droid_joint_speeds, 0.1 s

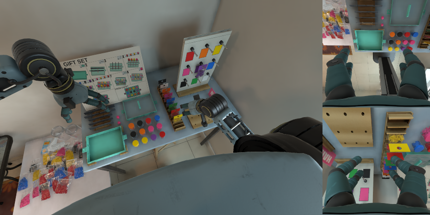R joints -27 26 -1 133 13 -73 -71, 388 -272 140, 50 0 -86, 0 100 0, 62, tips 19 -39 131, 19 39 131, -19 39 131, -19 -39 131. L joints 90 49 -88 117 -90 91 -22, 414 156 312, 0 0 -100, 0 -100 0, 112, tips 19 66 131, 19 -66 131, -19 -66 131, -19 66 131. Torso joints 779. Base. Camera 116 -22 722, 47 -16 -87, -32 -95 0

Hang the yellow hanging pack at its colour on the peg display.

[-0.22, -0.26, -0.48, -0.12, -0.67, 0.29, 0.22, 0.44, 0.000, 0.000, 0.000, 0.000, 0.000, 0.000, 0.000, 0.000, 0.000, 0.000, 0.000, 0.000, -0.01, -0.01, -0.01, -0.01, -0.01, -0.01, 0.00, 0.00, 0.000, 0.000, 0.000, 0.000, 0.000, 0.000, 0.000, 0.000, 0.000, 0.000, 0.000, 0.000, 0.004, 0.000, 0.000, 0.00]
